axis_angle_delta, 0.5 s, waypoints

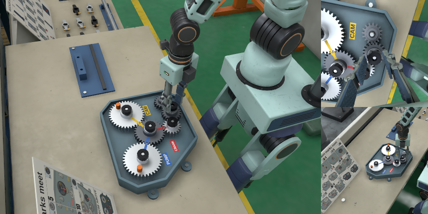R 298 -32 101, 0 -1 -100, -91 -42 0, 40. Base. Camera 605 551 828, -27 -60 -75, -94 34 7

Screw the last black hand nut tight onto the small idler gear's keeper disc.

position: 0.0 0.0 0.0; rotation: 0.27 -0.96 0.03 0.1; gripper: 1.8
